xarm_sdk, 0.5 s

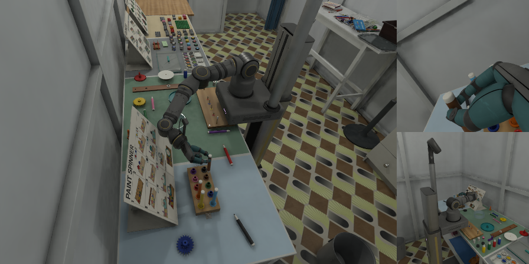R 358 452 178, -93 25 -28, 26 97 1, 2, tips 13 29 104, 13 50 105, 5 37 53. Base. Camera 524 905 858, -17 -65 -74, -98 20 5
arm.set_servo_cartesian([357.7, 451.8, 178.2, 178.8, -73.7, 166.2])
arm.set_gripper_position(20)
arm.move_thumb(13.4, 29.4, 104.3)
arm.move_index(13.4, 50.4, 104.9)
arm.move_middle(5.4, 37.3, 53.3)
base.move(0.0, 0.0, 0.0)

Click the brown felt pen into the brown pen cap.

arm.set_servo_cartesian([360.2, 452.8, 174.8, 179.9, -73.9, 164.5])
arm.set_gripper_position(0)
arm.move_thumb(13.4, 34.4, 103.3)
arm.move_index(13.3, 46.5, 103.9)
arm.move_middle(5.4, 37.3, 55.3)
